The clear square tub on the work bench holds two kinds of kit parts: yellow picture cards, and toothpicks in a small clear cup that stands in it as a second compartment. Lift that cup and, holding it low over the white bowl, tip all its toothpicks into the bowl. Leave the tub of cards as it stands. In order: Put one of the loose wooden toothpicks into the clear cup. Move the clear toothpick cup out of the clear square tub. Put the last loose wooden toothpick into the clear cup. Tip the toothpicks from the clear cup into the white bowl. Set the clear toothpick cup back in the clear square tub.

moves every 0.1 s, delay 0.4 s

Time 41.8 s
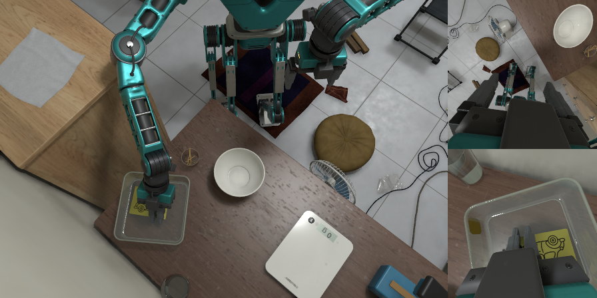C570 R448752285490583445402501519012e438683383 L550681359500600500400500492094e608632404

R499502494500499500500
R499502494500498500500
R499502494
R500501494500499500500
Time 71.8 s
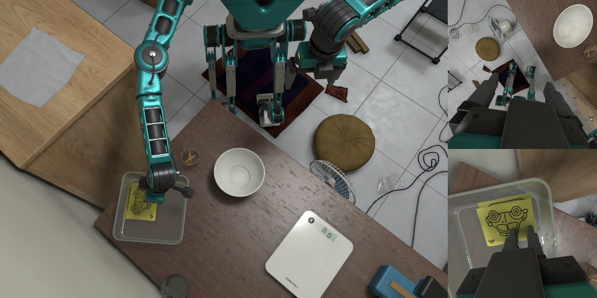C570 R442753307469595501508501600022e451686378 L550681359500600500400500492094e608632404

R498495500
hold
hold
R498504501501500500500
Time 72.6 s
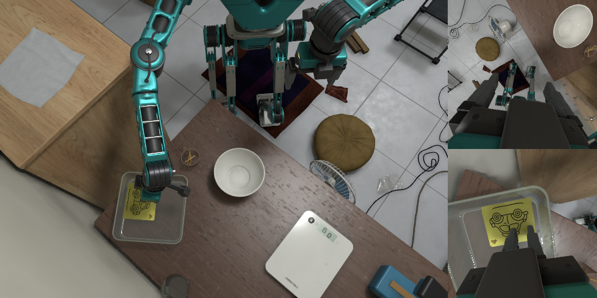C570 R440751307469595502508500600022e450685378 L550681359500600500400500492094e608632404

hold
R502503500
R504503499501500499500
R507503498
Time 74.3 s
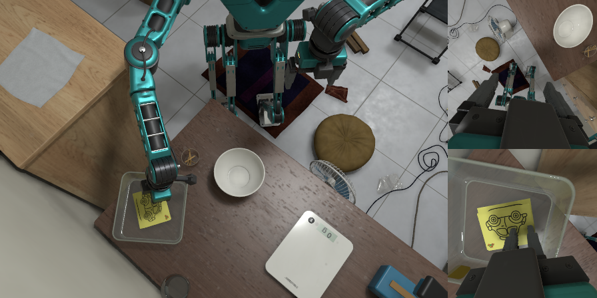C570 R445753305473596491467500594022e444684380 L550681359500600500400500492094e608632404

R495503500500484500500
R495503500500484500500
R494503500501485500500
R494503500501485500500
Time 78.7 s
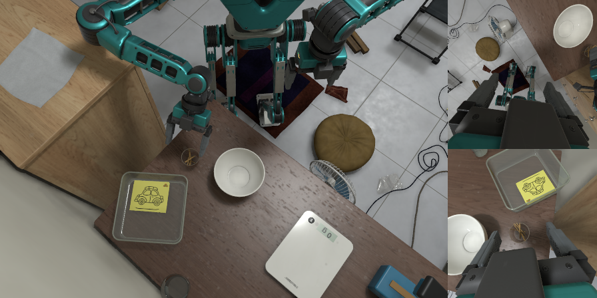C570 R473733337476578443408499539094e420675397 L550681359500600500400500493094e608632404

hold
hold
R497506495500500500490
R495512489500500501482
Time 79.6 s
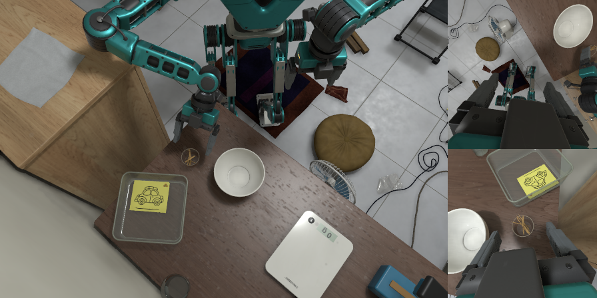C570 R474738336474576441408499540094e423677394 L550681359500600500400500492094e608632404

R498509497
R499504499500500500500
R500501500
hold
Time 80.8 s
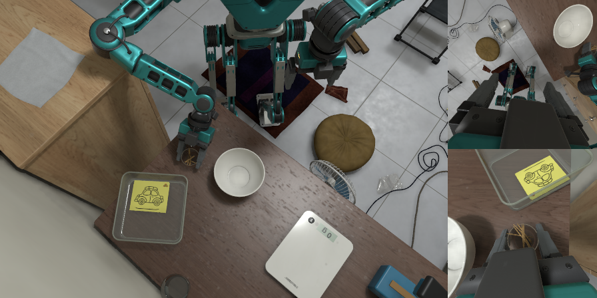C570 R471750330474577441409500540054e424682393 L550681359500600500400500492094e608632404

R501470500
R503459499
R511457495
R521462490e515481489
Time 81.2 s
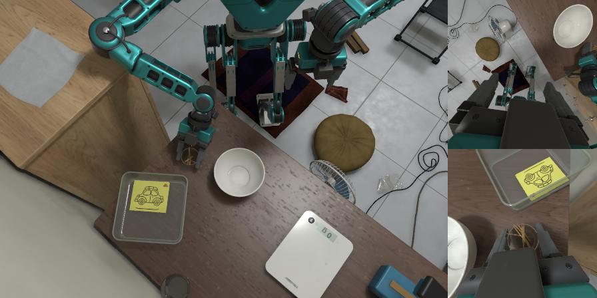C570 R471746330474577441409500540054e423680394 L550681359500600500400500492094e608632404

R533476485500501500500e530484479
R542490482500502500500e539493474
R546499481499502500500
R545503481
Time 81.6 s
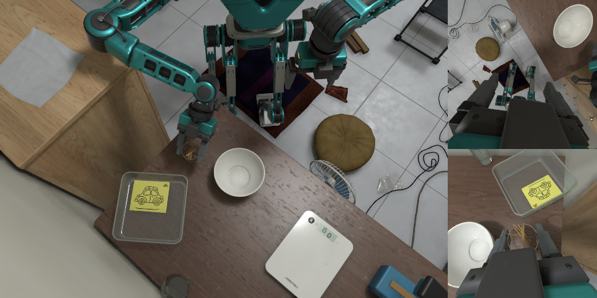C570 R476729327474577441409500540054e426673392 L550681359500600500400500492094e608632404

R541505483
R535506486500501499500
R524504490
R514503494
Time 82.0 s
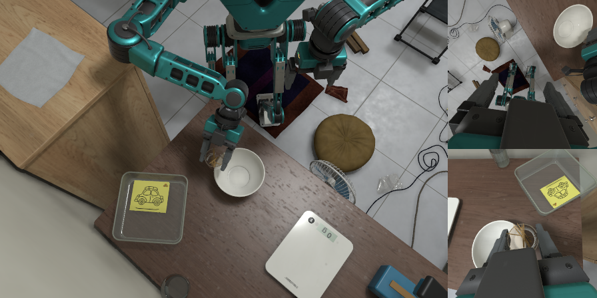C570 R495727319472577442410500543054e444671381 L550681359500600500400500493094e608633404

R507502497
hold
hold
hold
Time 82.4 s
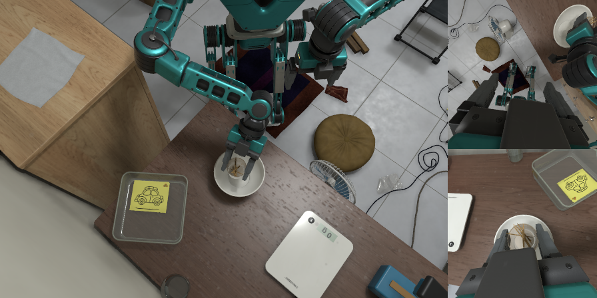C570 R506729314472577442410500544054e456673377 L550681359500600500400500492094e608633404

hold
R499499500498505497500
R499499500496511492500
R500500500493520484500
R500501500490529478500
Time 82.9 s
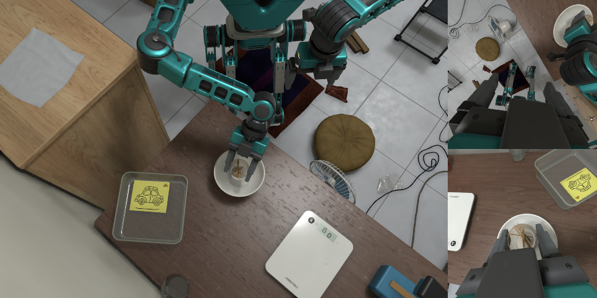C570 R507729314472577442410500544054e457674377 L550681359500600500400500492094e608633404

R500501500489534474500
R500500499488536473500
R500500500488536473500
R500500500487536473500
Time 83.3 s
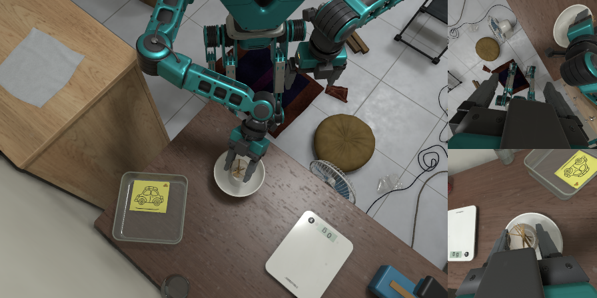C570 R507729314472577442430525567054e456676376 L550681359500600500400500492094e608633404

R500499500487536473500
R500500500486536473500
R499500500486536474500
R499500499485536474500
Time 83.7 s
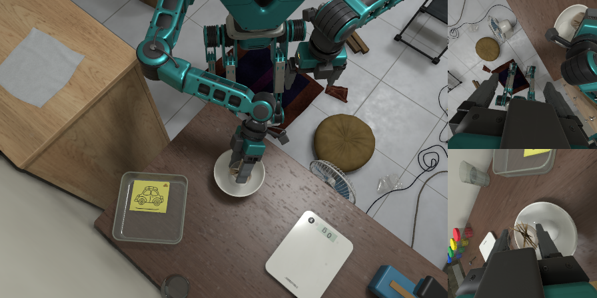C570 R507729314472577443491557582054e455682376 L550681359500600500400500492094e608633404

R500499499483535474500
R500499499482534474500e501510501
R500499499480533474500e499504501
R500499499477532475500e501494499
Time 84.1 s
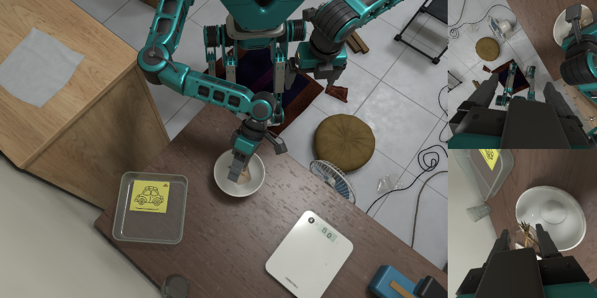C570 R507728314471576441556563554054e455688377 L550681359500600500400500492094e608633404

R500499499474528477500e501484498
R500497499472524479500e506483497
R499497499471518485500e509484497
R499497499471512491500e515485496
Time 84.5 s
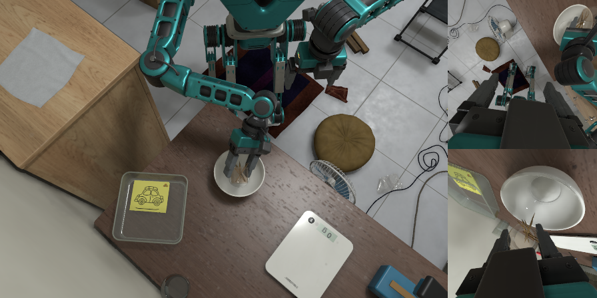C570 R506728313468567434591541498054e456690377 L550681359500600500400500492094e608632404

R499497498473507497500e518489497 Le500499501
R500496499476503501500e520492497
R500497500481501503500e519492498
R500498500486501504500e519496498
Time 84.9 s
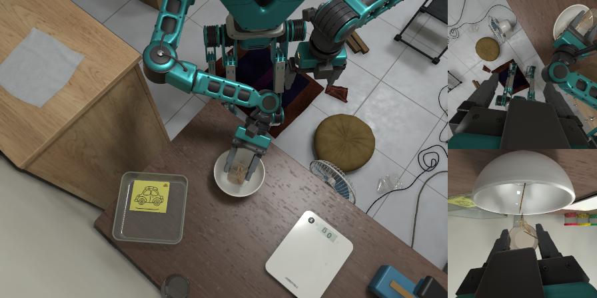C570 R506727313460542418591510461054e460683375 L550682359500600500400500492094e608633404

R500498499491501503500e515497499
R500499500495500502500
R499500500498500501500
Re503497500
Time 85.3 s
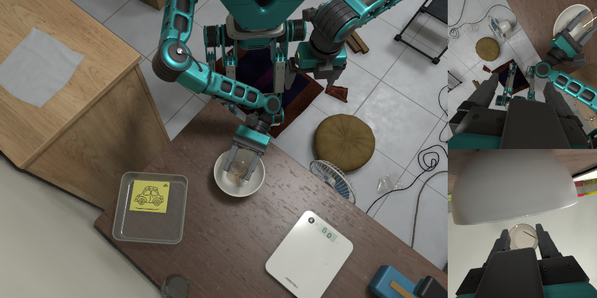C570 R506726312457514411590501457054e468680374 L550681359500600500400500493094e608632404

hold
R501500500500500500500
hold
R500501500506499503500e501492500
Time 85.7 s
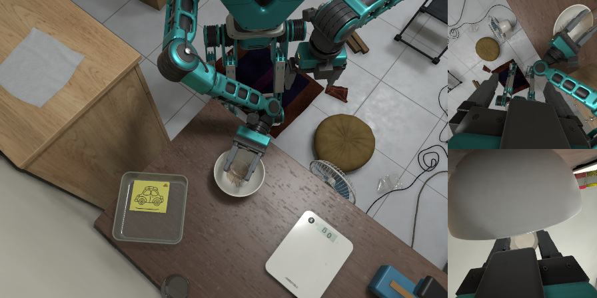C570 R506725312457509410590500456054e471679374 L550681359500600500400500492094e608632404

R500502500514498506500e501481501
R499503500525495512500
R499504501534492518500
R500502501538488521500
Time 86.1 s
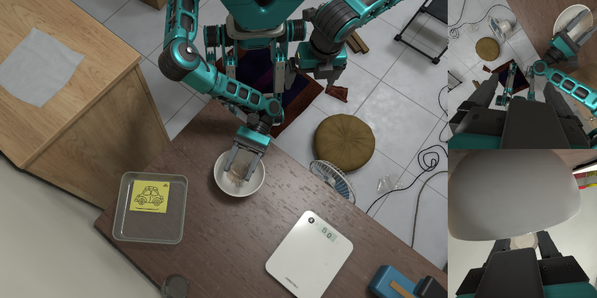C570 R506726312457511410590504457054e471677374 L550681359500600500400500493094e608632404

R500503501538483523500
R498502500537479523500
R496502500535476524500
R495501499532472524500
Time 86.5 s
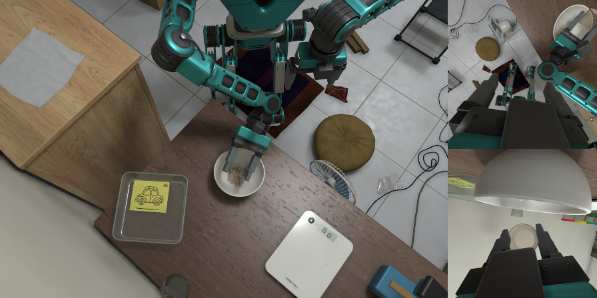C570 R506727312460542418588542479054e467666376 L550681359500600500400500492094e608632404

R493501498529470525500
R488500495524468526500
R483499492521466527500
R475497488518466527500
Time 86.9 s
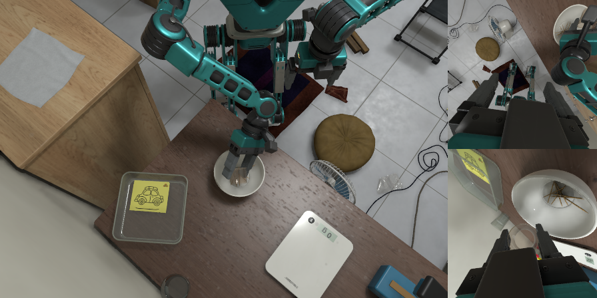C570 R505728312467569436564566538054e463659378 L550681359500600500400500492094e608632404

R469497484516466527500e485500503
R464497482515468526500e479509502
R461498480515469525500e479510502
R458497479515470523500e480508503
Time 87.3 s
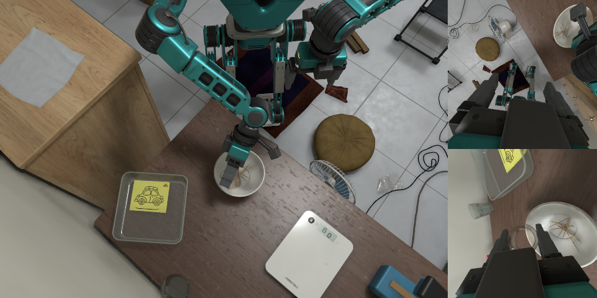C570 R497727309467576444507561579054e460656380 L550681359500600500400500492094e608632404

R457497478514472522500e481510503
R455498477512475520500
R454499476510479517500
R453501476508485512500
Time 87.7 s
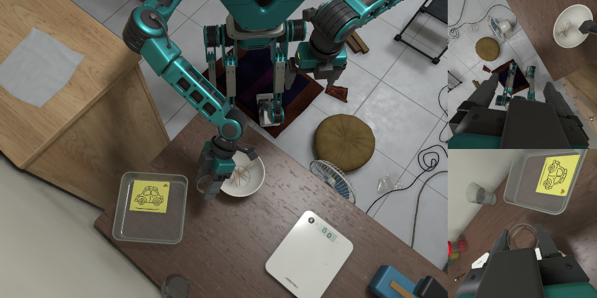C570 R479726300465577446449532580054e451660381 L550681359500600500400500492094e608632404

R453505476505491507500
R457515478502495504500
R464525481
R478533488
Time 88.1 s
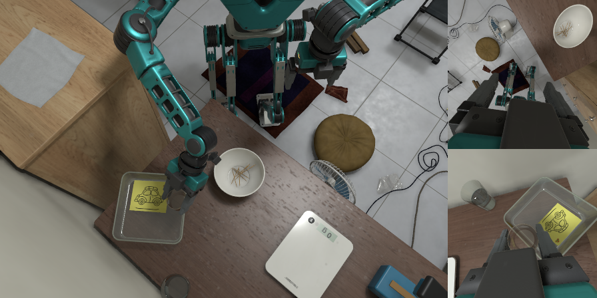C570 R459726290463577448422504562054e446664381 L550681359500600500400500492094e608632404

R491536495
R498532498
R500525499
R501517500
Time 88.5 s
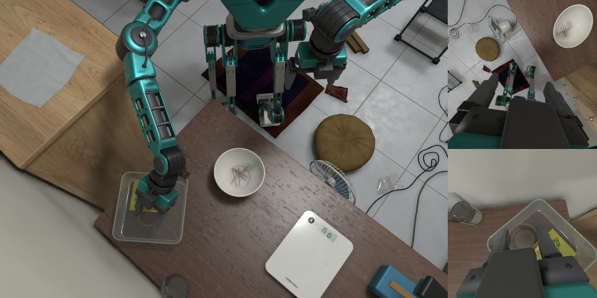C570 R443736282462577448419500559054e446674380 L550681359500600500400500492094e608632404

R501510501
R501504500
R500501500
hold
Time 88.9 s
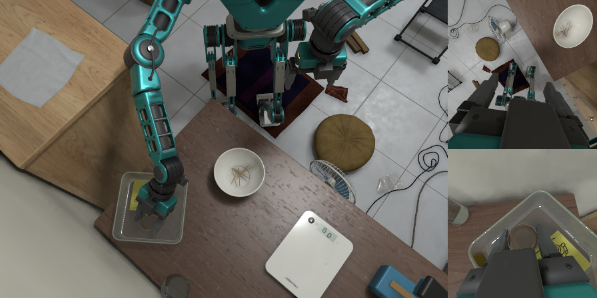C570 R442747282462576447419500559054e449681379 L550681359500600500400500492094e608632404

hold
R500500500500500500514
hold
hold
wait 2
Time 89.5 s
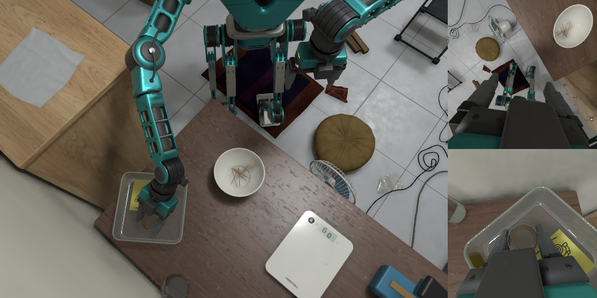C570 R442749282462576447419500559054e449681378 L550681359500600500400500492094e608632404

hold
R501497501
R502492502
R503483505500500500507
R507473510
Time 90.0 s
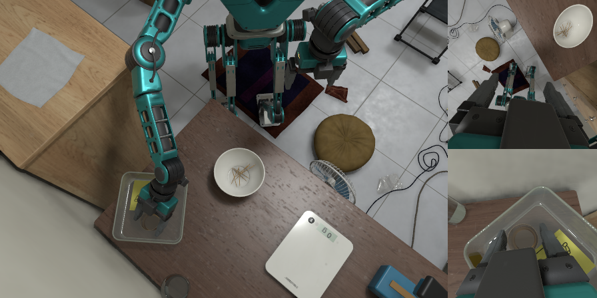C570 R442749282462576447419500559068e449681378 L550681359500600500400500492094e608632404

R510467514501500500511
R512466517
R513468519500500500504
R514469521
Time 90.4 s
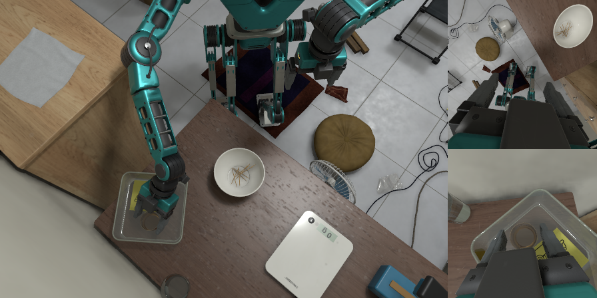C570 R444741284462576447419500559075e445675380 L550681359500600500400500492094e608632404

R515471521500500500505
R514475520
R511482516501501500505
R508488510
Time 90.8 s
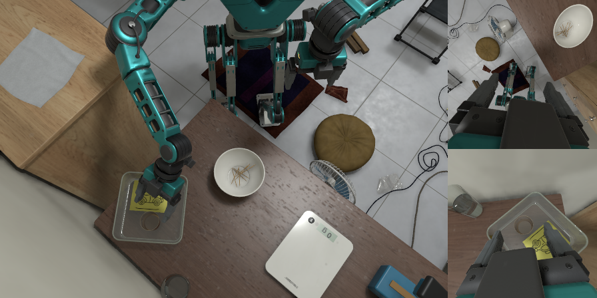C570 R450726293462576447419500558084e439664385 L550681359500600500400500492094e608632404

R504494505
R501498502
hold
hold
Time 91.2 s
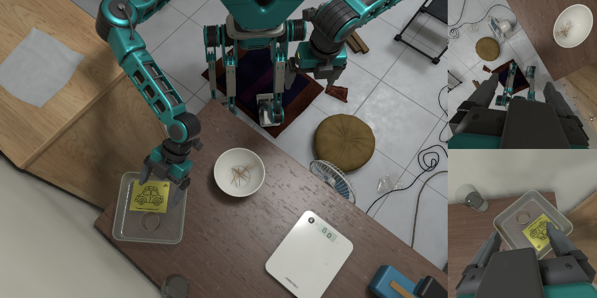C570 R455718299462576448419500559094e437658388 L550681359500600500400500492094e608632404

hold
hold
hold
hold
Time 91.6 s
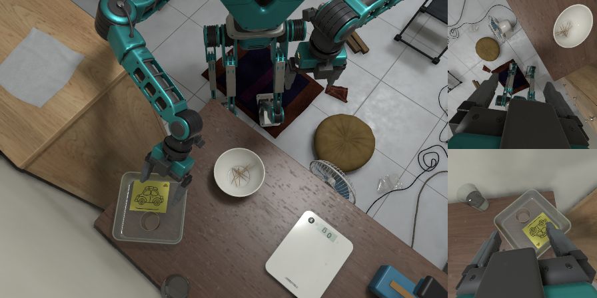C570 R455717300462576448419500559094e437658388 L550681359500600500400500492094e608632404

hold
hold
hold
hold
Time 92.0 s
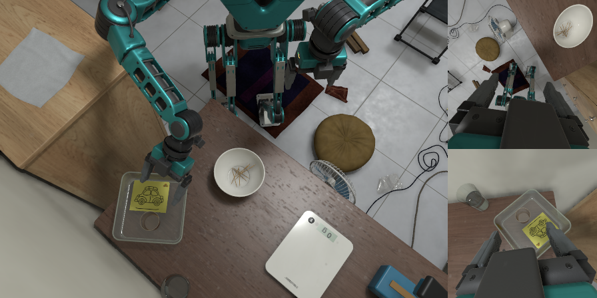C570 R455717300462576448419500559094e437658388 L550681359500600500400500492094e608632404

hold
hold
hold
hold
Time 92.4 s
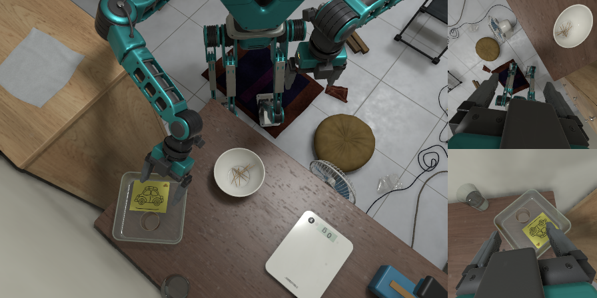C570 R455717300462576448419500559094e437658388 L550681359500600500400500492094e608632404

done
